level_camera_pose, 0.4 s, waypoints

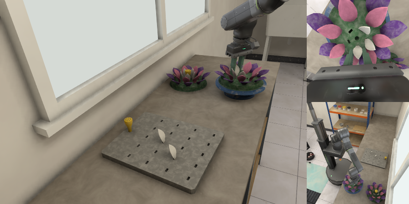R 344 439 1010, -4 99 9, -91 0 -41, 27. Base. Camera 547, -4 50 87, 100 8 0
R586610502496599509409500459027 B500500500

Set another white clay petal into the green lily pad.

R586610503496599509409500459042
